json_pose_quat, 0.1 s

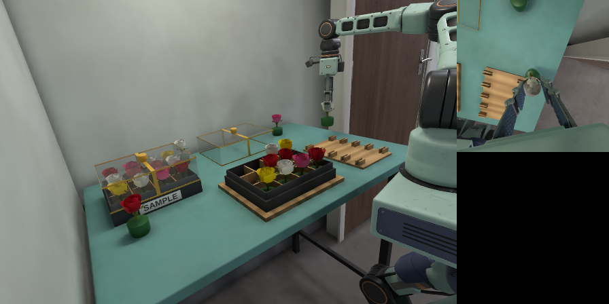R 470 -364 139, 1 1 -100, 37 -93 0, 37. Base. Camera -42 590 371, 73 -58 -35, -66 -75 -12
{"arm": {"position": [0.470, -0.364, 0.139], "rotation": [0.003, -0.982, -0.187, -0.008], "gripper": 0.037}, "base": [0.000, 0.000, 0.000]}

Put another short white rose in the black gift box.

{"arm": {"position": [0.456, -0.320, 0.163], "rotation": [0.005, -0.980, -0.200, -0.007], "gripper": 0.036}}
